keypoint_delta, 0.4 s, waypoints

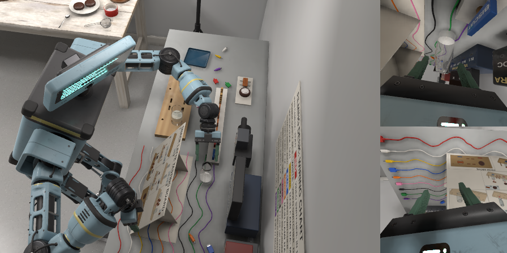R -163 1257 517, 13 99 0, -11 1 99, 72. L 107 1379 846, -2 67 -74, 100 -1 -3, 72. Base. Camera 1492, 2 80 59, 100 -2 0

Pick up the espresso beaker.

R500500500 L441461635525499514526499488 B500500500
